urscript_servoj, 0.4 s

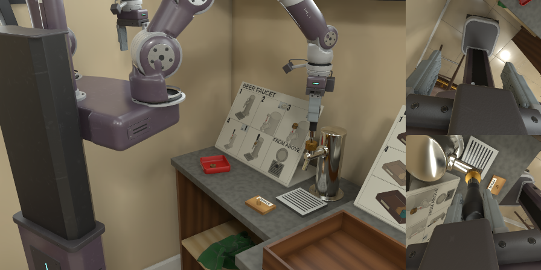R joints 37 34 26 76 0 44 41, 426 -461 295, 0 1 -100, -98 -21 0, 30. L joints -15 -3 6 126 0 51 15, 321 121 461, 0 0 -100, 0 -100 0, 94. Torso joints 891. Base. Camera -603 -763 674, 76 51 -39, 55 -83 -2
servoj([0.6418, 0.6014, 0.4542, 1.3303, 0.0047, 0.7602, 0.7172]) # right
rq_move(174) # right
servoj([-0.2537, -0.0479, 0.1035, 2.2000, -0.0020, 0.8824, 0.2544]) # left
rq_move(0) # left
set_torso([0.891])
set_base([0.000, 0.000, 0.0000])

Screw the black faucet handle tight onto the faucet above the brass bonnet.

servoj([0.6405, 0.6007, 0.4542, 1.3284, -0.0064, 0.7604, 1.6291]) # right
rq_move(255) # right
servoj([-0.2546, -0.0481, 0.1036, 2.2003, -0.0023, 0.8823, 0.2555]) # left
set_base([0.000, 0.000, -0.0001])
